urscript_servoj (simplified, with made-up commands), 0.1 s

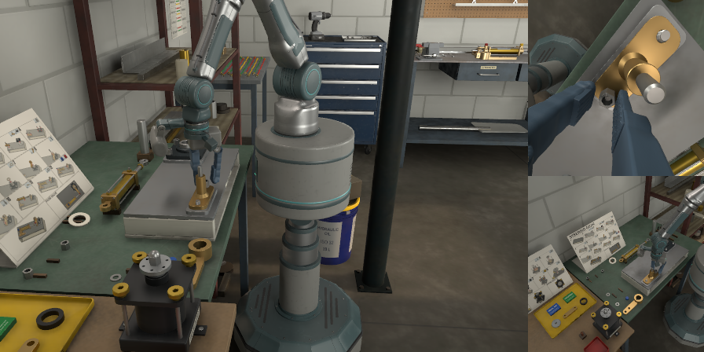R joints -58 28 120 0 33 122, 270 389 929, 0 -1 -100, 89 45 -1, 28. Torso joints 207. Base. Camera -32 1458 1441, 11 -91 -41, -99 -12 0
servoj([-1.0201, 0.4831, 2.0925, -0.0064, 0.5777, 2.1323])
rq_move(176)
set_torso([0.207])
set_base([0.000, 0.000, 0.0000])

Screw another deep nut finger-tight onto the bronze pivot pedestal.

servoj([-1.0323, 0.4836, 2.0888, -0.0049, 0.5741, 1.6808])
